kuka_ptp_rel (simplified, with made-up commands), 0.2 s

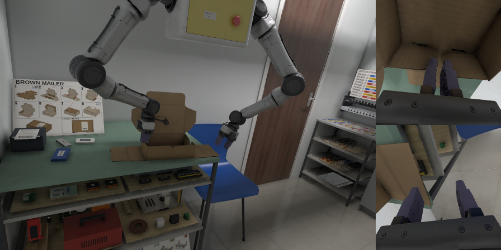R joints -31 37 -31 95 41 -38 21, 97 -251 855, 3 38 -93, -5 -92 -38, 57. L joints -7 38 -66 106 7 -72 -25, 129 189 893, 1 7 -100, -100 7 0, 11. Torso joints 669. Base. Camera -872 464 1332, 85 -42 -31, -40 -91 13

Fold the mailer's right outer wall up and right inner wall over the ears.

R: PTP_REL {A1 2.90, A2 -1.73, A3 -2.06, A4 -6.66, A5 3.15, A6 3.01, A7 -3.54}
L: GRIP(13.4)
